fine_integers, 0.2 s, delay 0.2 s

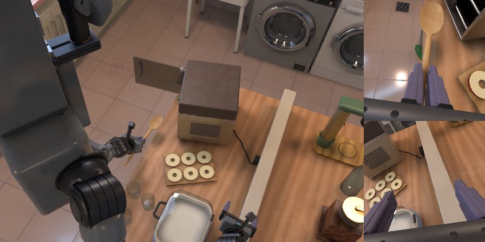R 467 -343 303, 69 46 -56, 47 -87 -13, 94. L 382 225 104, 64 33 -70, 46 -89 0, 11. Base. Camera -15 -624 1534, 35 48 -81, 83 -56 3
46657,-34302,30262,-24514,-5304,-12467,9400,38176,22474,10362,-26599,-6414,-11288,1052,0,0,0

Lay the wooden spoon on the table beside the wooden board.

46694,-34354,30301,-24519,-5305,-12479,9400,38439,21902,9866,-26536,-6354,-11287,0,0,0,0
